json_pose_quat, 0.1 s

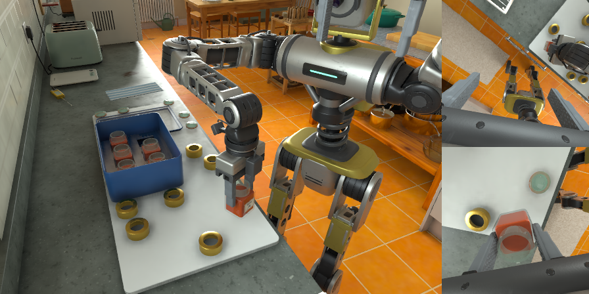R 428 -8 119, 0 0 -100, -100 -1 0, 53. L 370 163 480, 0 0 -100, 0 -100 0, 110. Base. Camera 878 343 615, -62 -56 -54, -67 74 -1
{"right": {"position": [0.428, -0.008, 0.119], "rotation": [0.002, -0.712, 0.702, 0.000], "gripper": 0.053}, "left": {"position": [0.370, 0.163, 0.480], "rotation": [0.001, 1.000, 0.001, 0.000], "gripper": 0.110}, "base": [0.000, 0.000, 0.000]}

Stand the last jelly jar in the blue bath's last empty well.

{"right": {"position": [0.422, -0.050, 0.155], "rotation": [0.002, -0.695, 0.719, 0.000], "gripper": 0.043}, "left": {"position": [0.369, 0.163, 0.480]}}
